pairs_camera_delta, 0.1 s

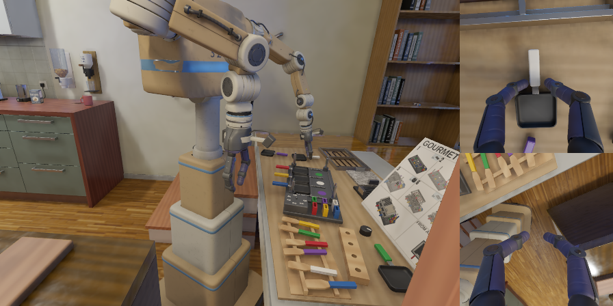R 16 76 610, -3 94 35, -49 29 -82, 23, tips 0 -20 146, 0 20 146. L 444 14 1363, 21 92 33, -6 35 -94, 26, tips 0 22 146, 0 -21 147. Base. Camera 515, 3 -94 -35

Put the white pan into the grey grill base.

R: position x=+0 y=+0 z=+0 grip=-1 thumb thumb_x=+0 thumb_y=+1 thumb_z=-1 index index_x=+0 index_y=+0 index_z=-1 | L: position x=+0 y=+2 z=+1 rotation rx=+0.0 ry=+0.0 rz=-0.1 grip=-19 thumb thumb_x=+0 thumb_y=-10 thumb_z=-3 index index_x=+0 index_y=+16 index_z=-5 | base forward=+0 left=+0 turn_left=+0.0
